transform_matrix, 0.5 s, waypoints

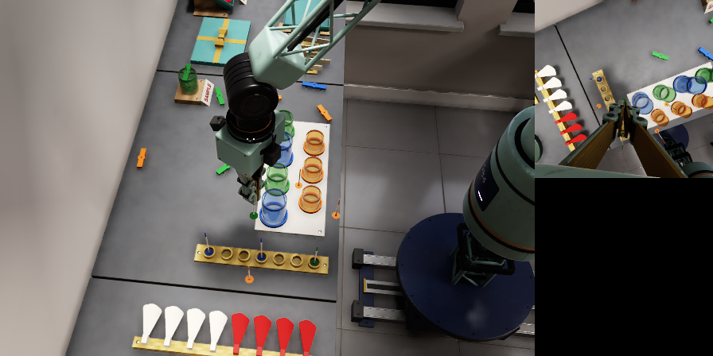R 743 214 1017, 1 1 -100, -50 -87 -2, 1. Base. Camera 650 799 1979, 6 -55 -84, -99 -10 0
matrix: 0.868 -0.496 0.013 0.743 -0.496 -0.868 0.011 0.214 0.006 -0.016 -1.000 1.017; gripper: 0.001
base: 0.000 0.000 0.000

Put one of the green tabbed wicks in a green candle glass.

matrix: 0.868 -0.497 0.001 0.704 -0.497 -0.868 -0.002 0.074 0.002 0.001 -1.000 1.010; gripper: 0.000
